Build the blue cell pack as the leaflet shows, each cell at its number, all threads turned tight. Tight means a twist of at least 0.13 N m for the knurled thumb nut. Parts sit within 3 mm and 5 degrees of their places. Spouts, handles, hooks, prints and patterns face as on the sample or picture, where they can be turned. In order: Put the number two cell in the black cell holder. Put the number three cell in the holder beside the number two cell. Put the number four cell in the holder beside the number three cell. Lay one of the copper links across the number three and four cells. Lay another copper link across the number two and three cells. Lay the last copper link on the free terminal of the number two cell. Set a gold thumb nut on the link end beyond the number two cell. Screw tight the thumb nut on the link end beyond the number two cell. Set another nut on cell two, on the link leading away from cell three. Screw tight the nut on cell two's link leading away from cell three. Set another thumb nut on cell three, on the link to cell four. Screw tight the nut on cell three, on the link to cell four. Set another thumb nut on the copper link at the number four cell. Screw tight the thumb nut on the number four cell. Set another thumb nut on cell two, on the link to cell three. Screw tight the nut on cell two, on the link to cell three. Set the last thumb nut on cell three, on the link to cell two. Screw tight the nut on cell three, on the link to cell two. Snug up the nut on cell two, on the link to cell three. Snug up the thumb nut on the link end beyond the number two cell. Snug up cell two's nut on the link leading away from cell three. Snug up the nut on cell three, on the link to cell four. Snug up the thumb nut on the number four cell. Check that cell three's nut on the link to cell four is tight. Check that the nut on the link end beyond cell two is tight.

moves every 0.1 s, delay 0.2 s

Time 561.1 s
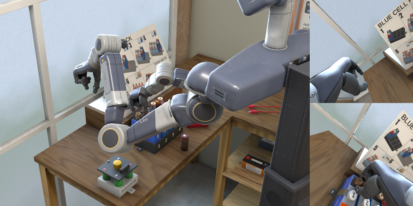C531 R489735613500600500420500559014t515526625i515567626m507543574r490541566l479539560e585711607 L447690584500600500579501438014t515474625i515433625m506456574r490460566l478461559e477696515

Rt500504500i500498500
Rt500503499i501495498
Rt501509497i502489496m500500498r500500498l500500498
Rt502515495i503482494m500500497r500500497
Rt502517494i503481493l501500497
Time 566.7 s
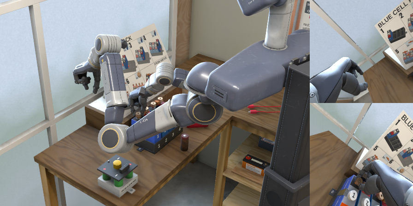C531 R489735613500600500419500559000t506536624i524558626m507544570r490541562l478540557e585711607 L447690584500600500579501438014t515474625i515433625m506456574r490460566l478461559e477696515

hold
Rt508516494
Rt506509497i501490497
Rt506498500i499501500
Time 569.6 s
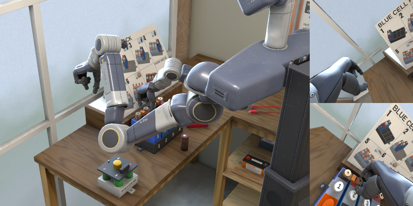C531 R497735622500600500420500559016t515525624i515569625m506544574r490541566l479539559e592713610 L447690584500600500579501438014t515474625i515433625m506456574r490460566l478461559e477696515

Rt499500500
Rt500504500i500496500
hold
Rt500504500i500496500
Rt500504500i500496500
Ri500496500
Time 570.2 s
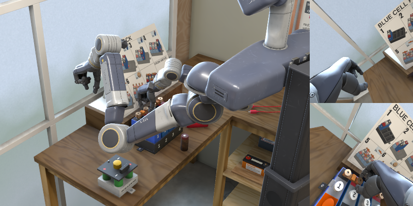C531 R497735622500600500420500559011t515529624i515566625m506544574r490541566l479539559e592713610 L447690584500600500579501438014t515474625i515433625m506456574r490460566l478461559e477696515

Rt500503500i499500500
Ri500496499
Rt500508498i501490497m500500498r500500498l500500499
Rt501514495i503483494m500500497r500500497l500500497
Rt502516494i503483494m500500497
Rt502516495i503483495m500500497r499500497
Rt502513496i502486496m500500497r499500497l501501498
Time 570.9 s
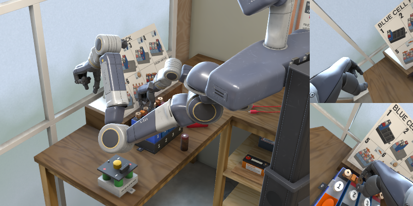C531 R497735623500600500420500559006t515532624i516563625m506544572r491540563l479539557e592713610 L447690584500600500579501438014t515474625i515433625m506456574r490460566l478461559e477696515

Rt501508498i501491498m500500497l501501498
Rt501506499i500492498m500500497r500500497l501501498
Ri501492498m500500497l500500498
Rm500500497r500501497l500500498
Rm500500497l500500498
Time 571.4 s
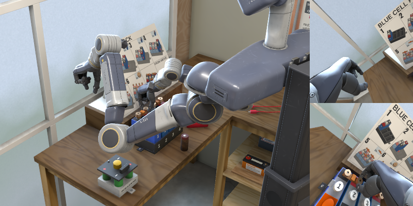C531 R497735623500600500420500559007t515532624i515563625m507544568r490540560l479540555e592713610 L447690584500600500579501438014t515474625i515433625m506456574r490460566l478461559e477696515

hold
hold
Rt502507498m500501499r500501499l500501499
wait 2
Rt501515495i502485495m500500501r500500501l500500501
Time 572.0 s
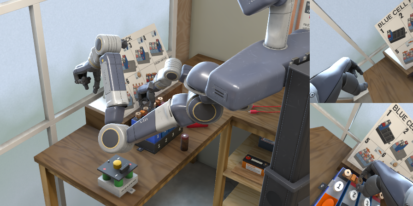C531 R497735623500600500420500559008t515532624i515563626m507545564r490542557l478541552e592713610 L447690584500600500579501438014t515474625i515433625m506456574r490460566l478461559e477696515

Rt500500499i500500499m500499502r500499502l500499502
Rt499495500i500505500m500499503r500499503
Rt496495500i504504500m500500503l501499502
Rt491499500i510501500m500500503r500500502l501500502
Rt487504500i513496500r500500502
Rt488507500i511494500m500500502r500500502
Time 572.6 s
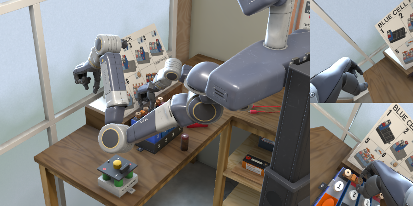C531 R497735622500600500420500559012t514529624i516567625m507544566r490541559l478540554e592713610 L447690584500600500579501438014t515474625i515433625m506456574r490460566l478461559e477696515

Rt495509500i504492499l500500501
Rt506513499i497487497r500500501
Rt513517498i492482495m500500501r500500501l500499501
Rt515510499i493486496
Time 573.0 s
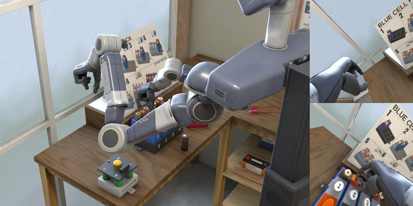C531 R497735622500600500420500559004t500534624i530562625m507544569r490541562l479540555e592713610 L447690584500600500579501438014t515474625i515433625m506456574r490460566l478461559e477696515

Rt514509499
Rt515509498i495488495m500500501r500500501
Rt515510497i495487495l501500501
Rt515512496i494486494
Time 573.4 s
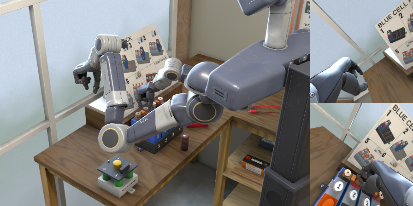C531 R497735623499600500419500559000t504539624i526558626m507544570r490541562l478540556e592713610 L447690584500600500579501438014t515474625i515433625m506456574r490460566l478461559e477696515

Rt515513495i494486493
Rt515513494i495485493
hold
Rt514514495
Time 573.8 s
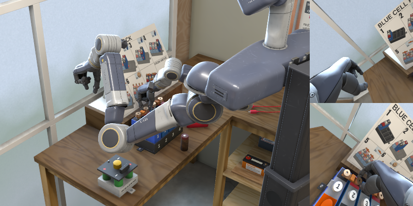C531 R497735623499600500420500559000t506538624i521560626m507544571r490541563l479539557e592713610 L447691584500600500579500438014t515474625i515433625m506456574r490460566l478461559e477696515

Rt510494502i497503501
Rt510492502i497506501
Rt510490501i497507500
Rt503495500i500504499
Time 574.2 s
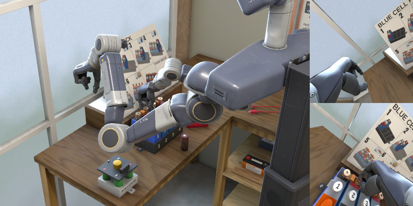C531 R497736623500600500419500559001t507537623i518561625m507544571r490541563l479539557e592713610 L447690584500600500579500438014t515474625i515433625m506456574r490460566l478461559e477696515

Rt493498500i506501500
Rt487503500i512497500
Rt486507500i514494500
Rt491508500i508492499
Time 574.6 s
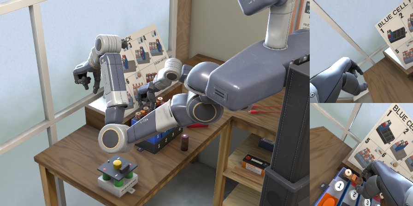C531 R497735622500600500419500559013t513528624i517567625m507544571r490541563l479539557e592713610 L447690583500600500579501438014t515474625i515433625m506456574r490460566l478461559e477696515

Rt501511499i500489498
Rt510515498i493484496
Rt514517497i492482494
Rt514509499i494488496
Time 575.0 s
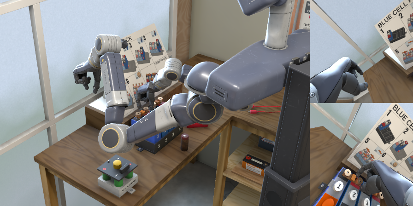C531 R497735623500600500420500559002t501535624i529561625m507544571r490541563l479539557e592713610 L447690584500600500579501438014t515474625i515433625m506456574r490460566l478461559e477696515

Rt514509498
Rt515510497i495488495
Rt515511496i495487494
Rt515512496i494486494
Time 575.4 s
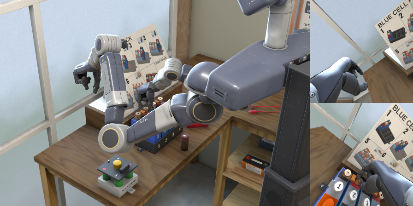C531 R497735622499600500420500559000t504539624i526558626m507544571r490541563l479539557e592713610 L447690584500600500579501438014t515474625i515433625m506456574r490460566l478461559e477696515

Rt516513495
Ri495485494
hold
hold
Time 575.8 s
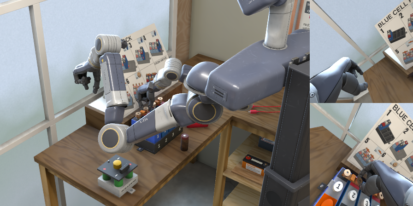C531 R497735623500600500420500559000t506537623i520560626m507544571r490541563l479539557e592713610 L447691584500600500579500438014t515474625i515433625m506456574r490460566l478461559e477696515

Rt509510497i500488496
R500498495500500500500t507498500i500500499
Rt506490501i499508500
Rt506489501i499508500
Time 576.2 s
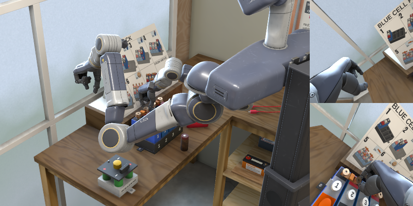C531 R497736624500600500420500560000t510538623i516559625m507544571r490541563l479539557e592713610 L448690584500600500579501438014t515474625i515433625m506456574r490460566l478461559e477696515

hold
R500499499t500497500
Ri501501500
Rt500501500i500499500
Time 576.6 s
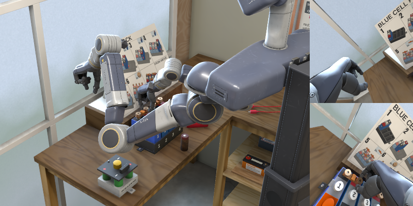C531 R497735622500600500420500560013t516528624i515567625m507544571r490541563l479539557e591713610 L447690583500600500579501438014t515474625i515433625m506456574r490460566l478461559e477696515

Rt500500501i500499500m500500502r500500501
Rt500499500m499499504r500500502l500500502
Rt500499500
R501499499500497500500m500500502
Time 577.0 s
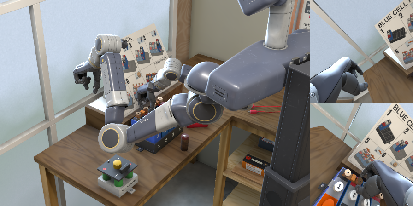C531 R497735623500600500420500560014t515527624i515567625m507544571r490541563l479539557e591713610 L447690584500600500579501438014t515474625i515433625m506456574r490460566l478461559e477696515

R501499499500489500500r500499501
R501499500500483500500
R502499500500481500500
R502499500500481501500
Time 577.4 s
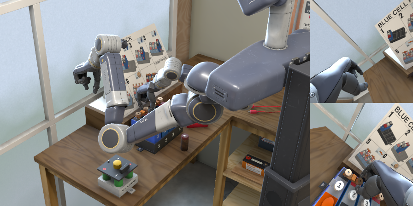C531 R496735622500600500416500554014t515526624i515567625m506544574r490541565l479539559e592713611 L447690584500600500579501438014t515474625i515433625m506456574r490460566l478461559e477696515

R501499500500481501500
R501500500500484500500
R502499500500491500500
hold
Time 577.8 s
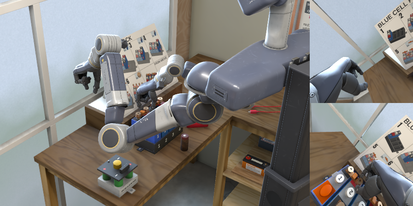C531 R496735622500600500404500528014t515526624i515567625m507544574r490540566l479539559e595713613 L447690584500600500579501438014t515474625i515433625m506456574r490460566l478461559e477696515

hold
Rt500501500i500498500
Rt500504500i500496500
Ri500496500
Ri500495500
